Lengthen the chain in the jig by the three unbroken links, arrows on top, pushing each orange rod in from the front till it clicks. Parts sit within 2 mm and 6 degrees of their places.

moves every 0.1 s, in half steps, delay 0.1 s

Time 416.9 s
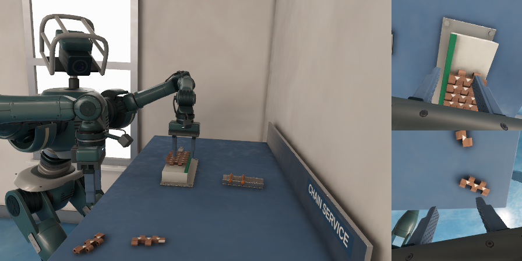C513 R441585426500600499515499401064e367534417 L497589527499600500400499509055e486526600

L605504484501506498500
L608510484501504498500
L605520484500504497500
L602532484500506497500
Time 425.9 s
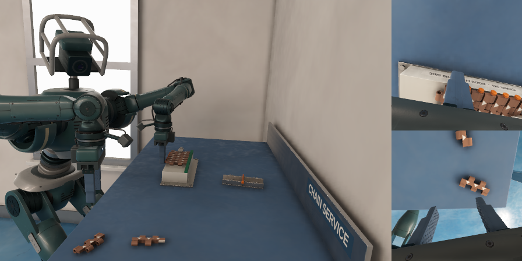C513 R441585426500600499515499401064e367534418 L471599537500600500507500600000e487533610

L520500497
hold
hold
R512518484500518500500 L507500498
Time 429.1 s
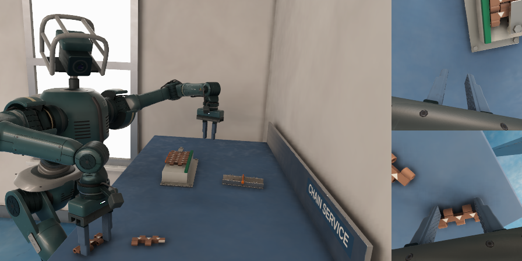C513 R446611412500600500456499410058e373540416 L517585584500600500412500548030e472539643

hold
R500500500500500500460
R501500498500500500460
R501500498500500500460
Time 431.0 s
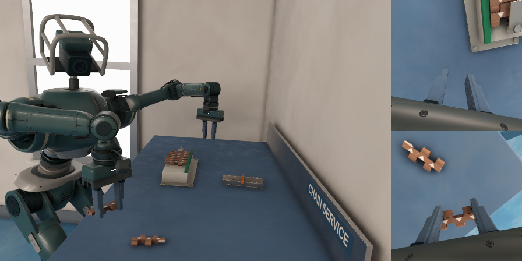C513 R453594430500600500434499424047e378533419 L517585584500600500412500548030e472539643

R537492603503532500500
R537492603503532500500
R536490605503532500500e562468534
R534490604501530498500e563468540
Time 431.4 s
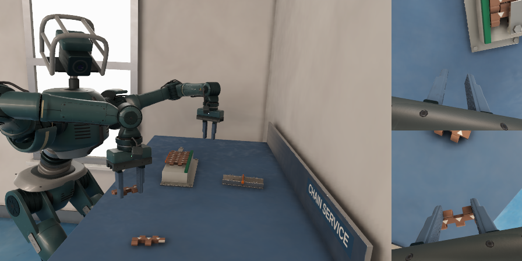C513 R461592453500600500418500442047e391527425 L517585584500600500412500548030e472539643

R536490602500530500500e563472545
R536492602502532501500e564474551
R536490602503532500500
R536490602501530498500
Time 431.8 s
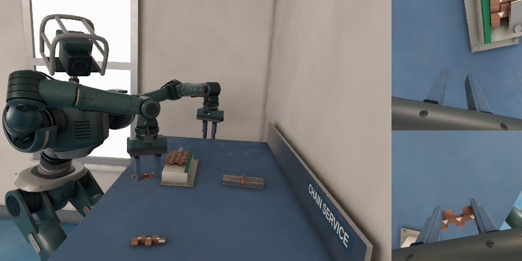C513 R467591472499600500408499460047e402522433 L517585584500600500412500548030e472540643

R536492602501530498500
R536496602503530500500
R536498602503530500500
R536498602500530500500
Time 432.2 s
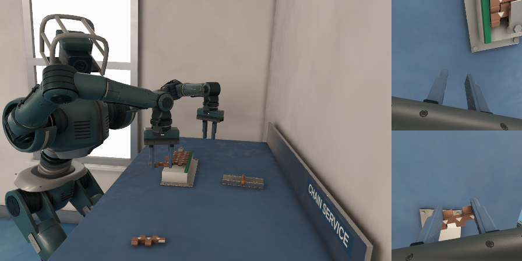C513 R476589498500600500401500485047e419518452 L517585584500600501412500548030e472539643

R535500599500530500500
R528510579501526498500
R519518554501520498500
R511514528
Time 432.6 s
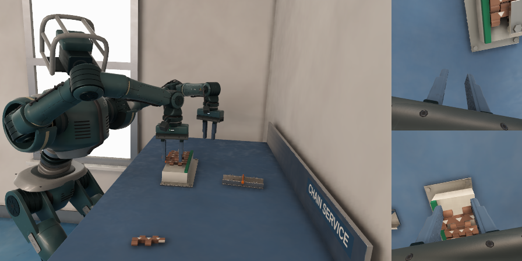C513 R482590514500600500400500503047e426518464 L517585584500600500412500548030e472539643

hold
hold
R498500499
R499504502
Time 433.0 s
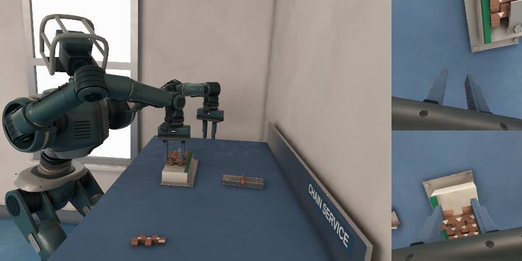C513 R483592517501600500400501506047e428519468 L517585584500600500412500548030e472539643

R496524509500500503500
R494546515
R498540513
R501522506
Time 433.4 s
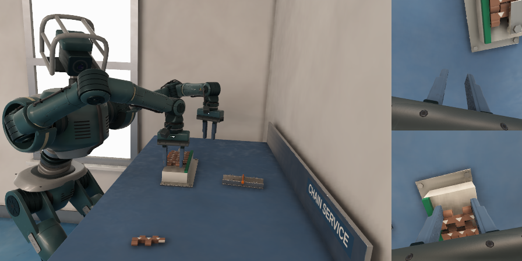C513 R482599519499600500400499506047e431522469 L517585584500600500412500548030e472539643

R503510502
R505504504
R504502511499500502500
R502502517
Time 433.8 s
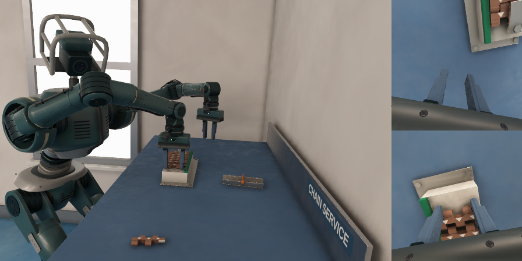C513 R483600520499600500400499506047e431523470 L517585584500600500412500548030e472539643

R501502516
R500504510
R501504506
hold
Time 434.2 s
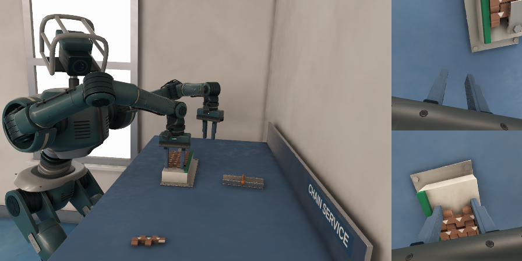C513 R483600523498600499400498506047e432524473 L517585584500600500412500548030e472539643

hold
hold
R499504502501502498510 L500500500
R499504502501502498508
R500504500500500500500
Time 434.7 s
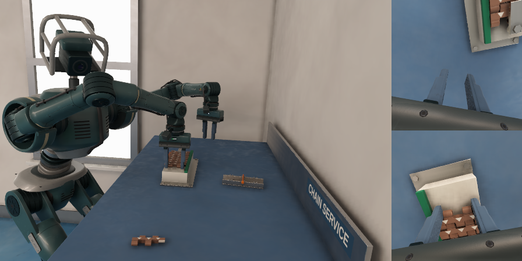C513 R483600523499600500400499507055e432523472 L517585584500600500412500548030e472539644

hold
R500494500 L507502488
R498478499 L517506468496496502500
R498460493500502500500 L529510442489490504500
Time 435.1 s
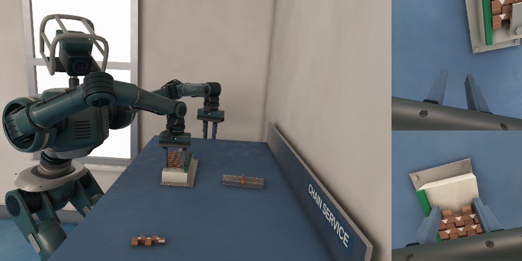C513 R483598523499600500400499506055e432523472 L519585581499600499412500547030e474539641

R492448484500506500500 L540514420485488506500
R482454461500510500500 L546516409484488508500e540490430
R467470427501514498500 L548516406482486507500e538494426
R456486406500516500515 L548516406484486505500
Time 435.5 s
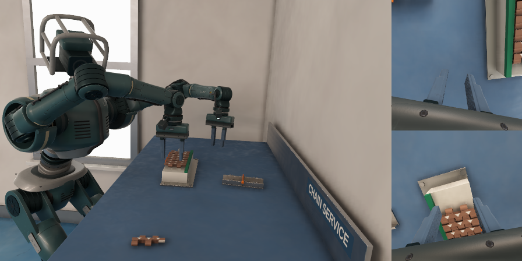C513 R479589514499600500401499513055e425516464 L528589562494599487407499538030e483537626

R452492398500518500500e438476423 L550516405482486504500
R453494399500516500500 L550516405482486504500
R454494402500516500500 L550516407482486504500
R453496399500518500500 L551516406482486504500
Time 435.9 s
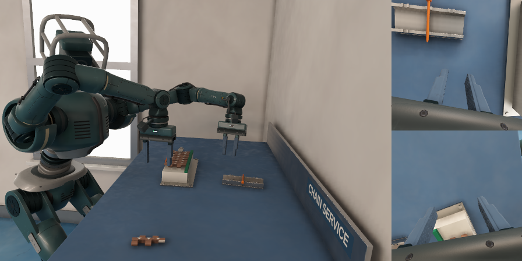C513 R468587492500600500403500526070e411513447 L539592541492596474404500528030e489541608

R452496401500518500500 L550516407482486504500
R452494401499516502500 L543520420483486502500
R453494399499516502500 L532526441487490500500
R452494401500516500500 L520520467491494498500
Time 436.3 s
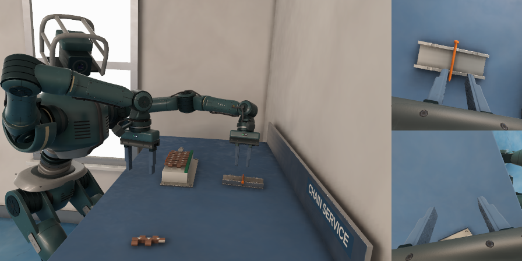C513 R458586470500600500408500539070e394514434 L548597524492592462402499518030e492547589

R452496401500518500500 L510510487496496499500
R452494401499518502500
R453494399499516502500e426540459 L500500500
R458496410500516500500e435548463
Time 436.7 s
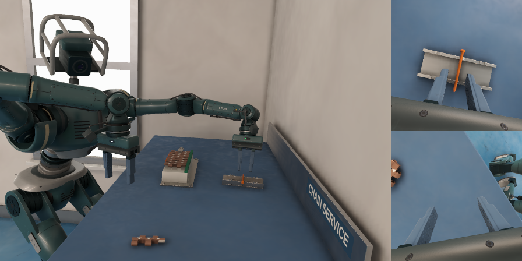C513 R447585448500600501414500550070e376521424 L549598522493591460401500517030e492549587

R466498426500512500500e451546473
R478498453499508502500
R490498480
hold
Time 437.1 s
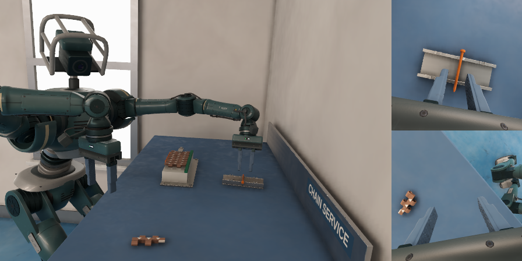C513 R442585437500600501417499556070e368528420 L549598522493592460401500517030e492549587

hold
hold
hold
L493508482500500500488
L488518466
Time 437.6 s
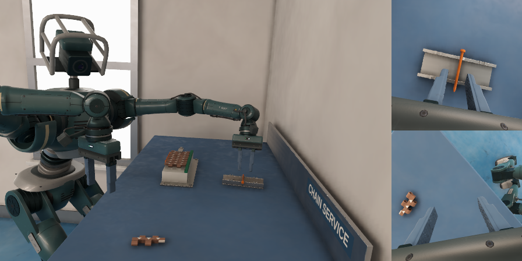C513 R442585437500600501417499556070e369527420 L549598522493592460401500517030e492549587

L491522473
L498520493
L500522500
L500522500
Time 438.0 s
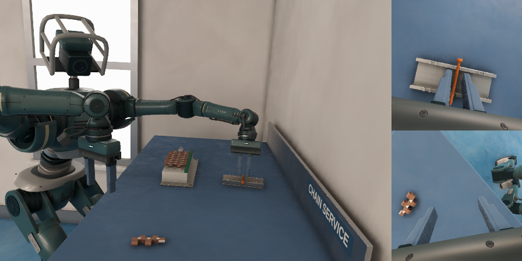C513 R442585437500600500417499556070e369527420 L548603517493592460401500517018e492551585

L500516500
L500508500
hold
L500502500
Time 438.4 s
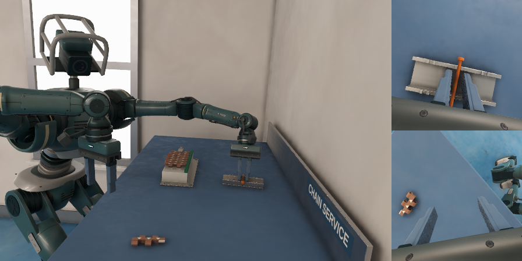C513 R442585437500600501417499556070e369527420 L548606517493592460401500517018e492552585

L500500500498500499482
hold
hold
hold
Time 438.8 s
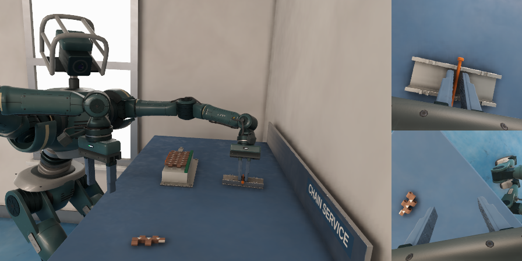C513 R442585437500600501417499556070e369527420 L547606517494591460401501517005e492552586

hold
hold
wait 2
L493476502502508501500
L482452504502516501500
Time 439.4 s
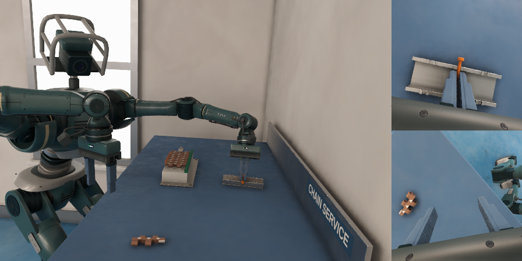C513 R442585437500600501417499556070e369527420 L547606517493591460402500517004e492552586

L450440507499534502500
L418446513499550502500e499464552
R500500500 L400456517500556500500e498466556
L392468516502556501500e494474551
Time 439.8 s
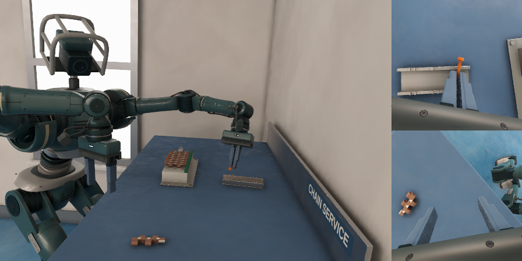C513 R442585437500600501417499556070e369527420 L531592520481591464413501549004e491544595

L388478518500556503500
L384484520500558503500
L387492520500556503500
L386496519500556503500
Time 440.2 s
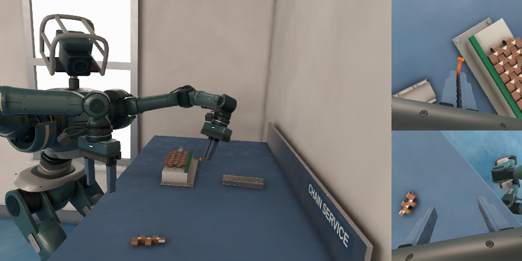C513 R442585437500600501417499556070e369527420 L507589524467591476441500581004e490542604

L387500520500556503500
L386500522502558501500e497494510
L386500522502556501500e498490503
L390502520500554503500e500494497
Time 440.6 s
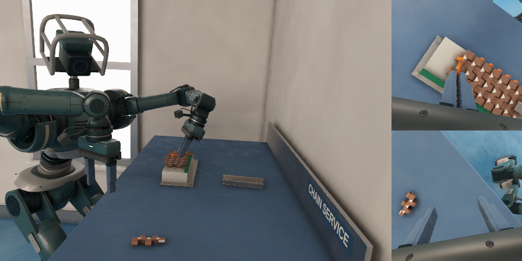C513 R442585437500600501417499556070e369527420 L482588529460591492480500598004e490541607

L412510516500548503500
L438518513502536501500
L465514506500520500500
hold
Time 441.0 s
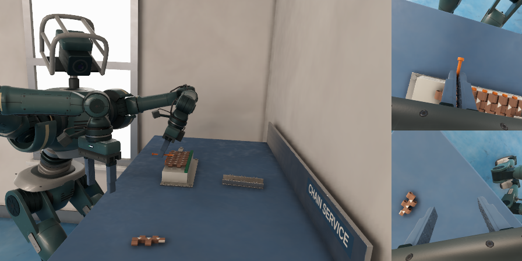C513 R442585437500600501417499556070e369527420 L468591532459591503507499600004e490541605

hold
hold
L468512499499498502500
L441526498498498503500
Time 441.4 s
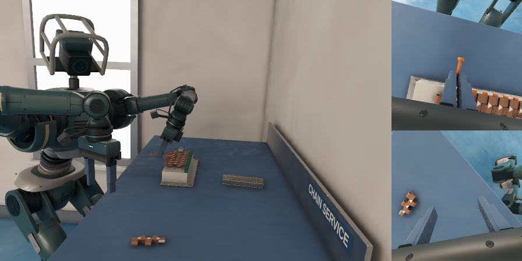C513 R442585437500600501417499556070e369527420 L467591532459591503507500600004e490541605

L457530497
L487528498
L503520500
L510512500
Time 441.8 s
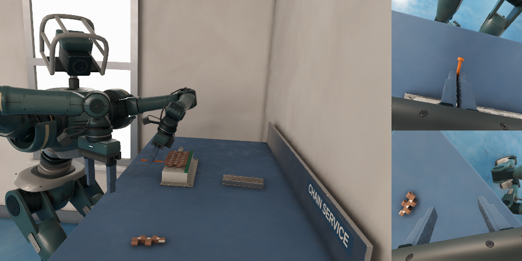C513 R442585437500600501417499556070e369527420 L460597531458591502506501600004e491544605

L513506500
L513502500e499494502
L516500499
L520500500
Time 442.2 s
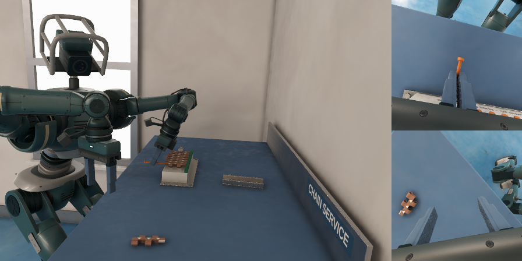C513 R442585437500600501417499556070e369527420 L463598531458591502506501600004e491544605

L522500501
L520500500
L521500498
L518500499
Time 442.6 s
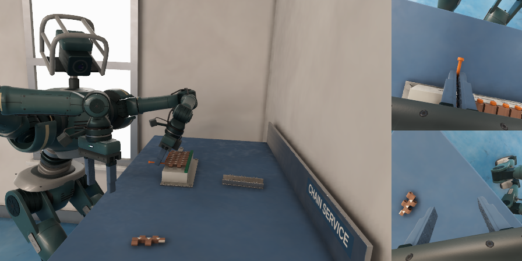C513 R442585437500600501417499556070e369527420 L467598531458591502506501600004e491545605

L511500498
hold
hold
hold
L500500500500500500513
